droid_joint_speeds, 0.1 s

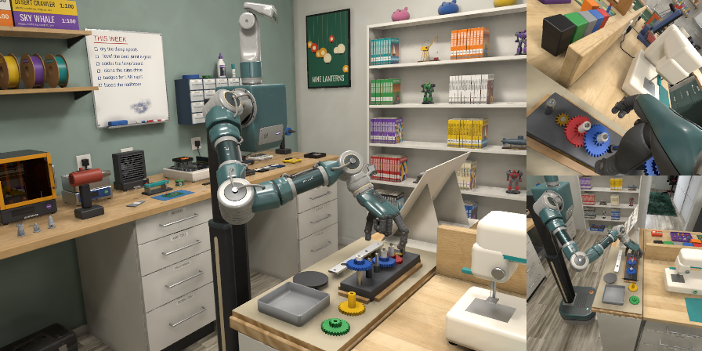R joints 37 33 -50 107 20 -84 56, 554 -96 121, -1 0 -100, 100 -9 -1, 81, tips 15 -1 124, 24 95 125, 6 95 125, -10 40 66, -22 39 59. Torso joints 838. Base. Camera 990 -1192 550, -60 78 -20, 80 60 -5

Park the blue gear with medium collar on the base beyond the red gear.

[-0.11, -0.02, -0.04, -0.13, -0.11, 0.19, 0.02, 0.16, 0.000, 0.000, 0.000, 0.000, 0.000, 0.000, 0.000, 0.000, 0.000, 0.000, 0.000, 0.000, 0.000, 0.000, 0.000, 0.001, 0.000, 0.000, 0.00]
